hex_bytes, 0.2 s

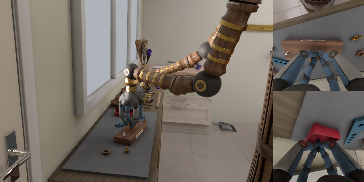R -62 504 1572, -62 72 -31, -13 -49 -86, 7, tips 0 -13 178, 12 0 179, 0 13 178, -13 0 179. L -17 477 1209, 0 100 0, 40 0 -92, 6, tips 0 12 179, 12 -1 179, 0 -14 179, -14 0 178. Base. Camera 568, 1 24 97, 100 -3 0

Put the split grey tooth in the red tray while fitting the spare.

800800800800800800FFF80079F8398A780B86B7FB88D84D75380586080080180E800800800FFF80086F84488E80585181274D86C75880685B800800800
